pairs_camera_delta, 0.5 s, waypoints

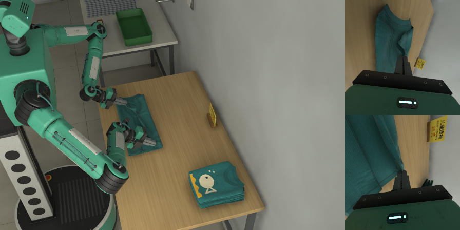R -96 136 1876, 78 29 56, 57 -68 -45, 3. L -258 -67 2072, 82 22 52, 50 -71 -49, 2. Base. Camera 1438, -3 -72 -69

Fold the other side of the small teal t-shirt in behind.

R: position x=-4 y=+5 z=+4 rotation rx=-0.2 ry=-0.9 rz=+0.9 grip=-3 | L: position x=-12 y=+11 z=+6 rotation rx=-0.1 ry=-0.7 rz=+0.7 grip=+1 | base forward=+0 left=+0 turn_left=+0.0
